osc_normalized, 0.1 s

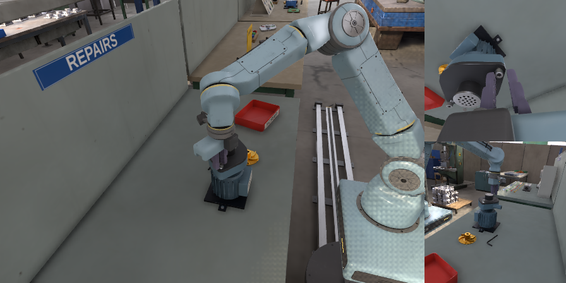R 538 132 188, 0 2 -100, 46 89 2, 18. Camera 388 629 648, 26 -75 -61, -96 -29 -6

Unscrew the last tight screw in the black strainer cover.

[-0.012, -0.001, -0.006, 0.000, 0.000, -0.191, 0.28]
